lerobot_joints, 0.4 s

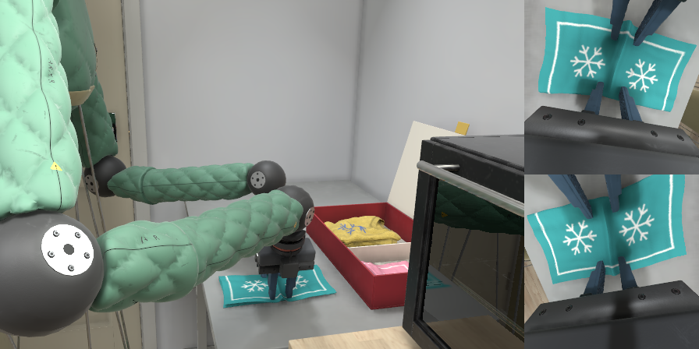R joints 3 46 -37 113 47 -73 -44, 510 -252 16, 3 26 -97, 100 -10 0, 25. L joints 8 4 -44 99 22 -89 -49, 523 -160 16, -2 -30 -95, -100 9 -1, 29. Torso joints 938. Base. Camera 199 -1071 506, 30 92 -26, 95 -31 1
{"right_j1.pos": 2.8, "right_j2.pos": 46.2, "right_j3.pos": -37.3, "right_j4.pos": 112.9, "right_j5.pos": 47.4, "right_j6.pos": -73.4, "right_j7.pos": -44.4, "right_grip.pos": 23, "left_j1.pos": 7.9, "left_j2.pos": 4.1, "left_j3.pos": -44.2, "left_j4.pos": 98.7, "left_j5.pos": 21.5, "left_j6.pos": -89.4, "left_j7.pos": -48.8, "left_grip.pos": 26, "t1.pos": 937.9, "forward.pos": 0.0, "left.pos": 0.0, "turn_left.pos": 0.0}

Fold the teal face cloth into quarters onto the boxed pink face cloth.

{"right_j1.pos": 2.7, "right_j2.pos": 46.1, "right_j3.pos": -37.3, "right_j4.pos": 112.5, "right_j5.pos": 47.5, "right_j6.pos": -73.0, "right_j7.pos": -44.6, "right_grip.pos": 18, "left_j1.pos": 7.9, "left_j2.pos": 4.1, "left_j3.pos": -44.2, "left_j4.pos": 98.4, "left_j5.pos": 21.7, "left_j6.pos": -89.4, "left_j7.pos": -48.9, "left_grip.pos": 21, "t1.pos": 937.3, "forward.pos": 0.0, "left.pos": 0.0, "turn_left.pos": 0.0}
